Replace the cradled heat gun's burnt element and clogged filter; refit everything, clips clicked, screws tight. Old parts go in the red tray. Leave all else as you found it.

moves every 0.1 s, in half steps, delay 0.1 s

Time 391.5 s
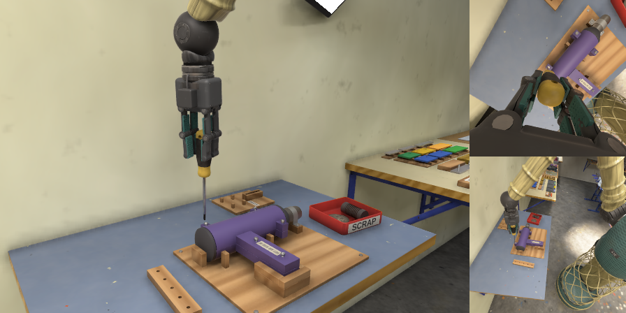C514 R482542432502600505596500471031e546393385

R512500498500386500500e576506577
R513500500500386500500e582514581
R510498505502384499500e584522587
R509498507502386499500e583532589
R507498508500386500500e586542590
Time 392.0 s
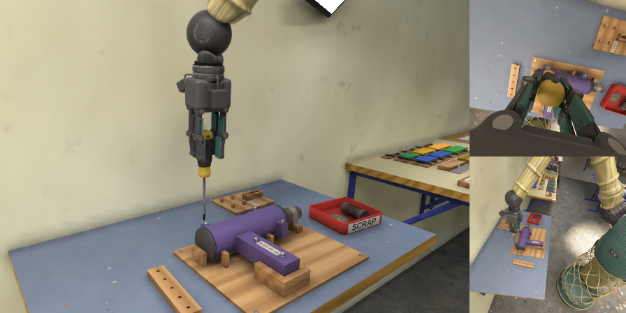C514 R485542433496600505571499570031e567397407

R507500508500384500500e583554589
R505500509500386500500e575562586
R501500510502388499500e567566580
R499500509502388499500e558570573
R495500510500390500500e546570562
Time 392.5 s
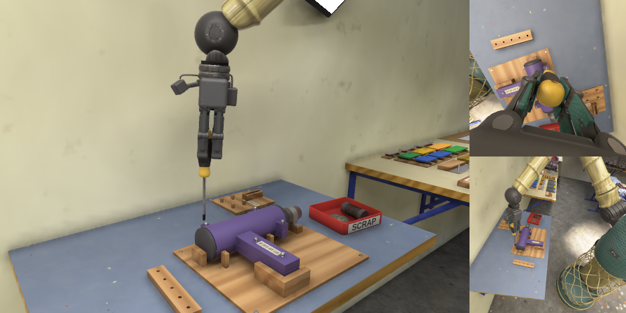C514 R486542435494600499474499596031e587414429

R494498508500392500500e536566553
R494498506500392500500e524560544
R491498505502394499500e515556537
R490500501502396499500e509550531
R489500500500394500500e502544525
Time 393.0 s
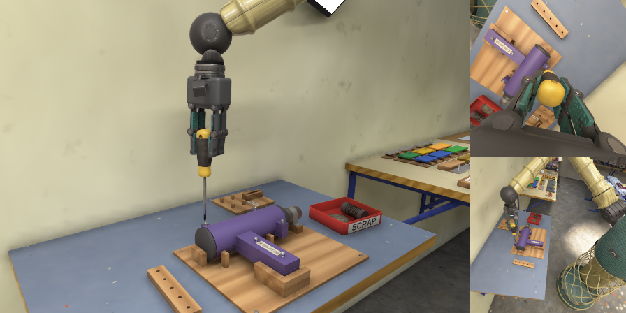C514 R484542437498600495405500530032e592430440

R489498498500392500500e497538520
R490498497500392500500e495534517
R490498495500390500500e492530513
R491498493500390500500e491528512
R492498490500402500500e493522509
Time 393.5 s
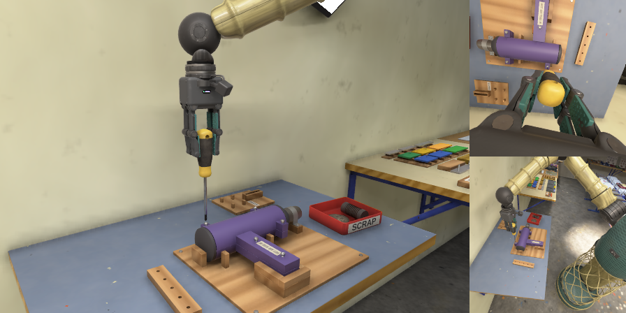C514 R481542437504600495424500435032e591439444

R495498491501420502500e494516506
R498502494500446500500e495510504
R499504498500476500500
R499508498
R499510498
